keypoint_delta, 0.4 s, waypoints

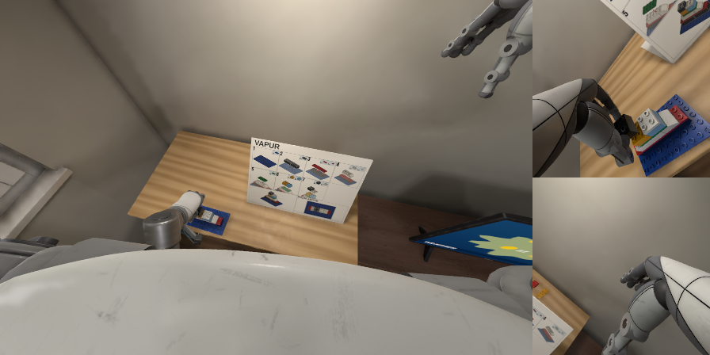R 360 190 327, 1 100 -1, 10 1 100, 104, tips 9 -10 133, 25 112 135, 7 113 135, -11 113 131. L -263 655 218, -25 97 8, -28 1 -96, 14, tips 16 -29 122, 18 -71 123, 7 -49 68, -11 -46 60. Base. Head 6 60. Camera 765, 0 88 48, 100 0 0

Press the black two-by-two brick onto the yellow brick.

R500500500 L498503500505499511498500486t502471489i506526486m500500500r500500500 B500500500
